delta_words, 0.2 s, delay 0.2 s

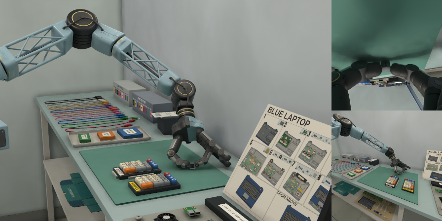R 86 543 1454, 9 74 -67, 99 -13 -1, 13, tips 0 -20 158, 30 116 164, 0 16 160, -30 114 166. Camera 561, 0 24 97, 100 1 0

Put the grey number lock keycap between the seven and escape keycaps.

R left 1 up 3 away 1 tipaway 16 ccw 3 tipright 2 close 13t500502499i500496503m500496499r500503498
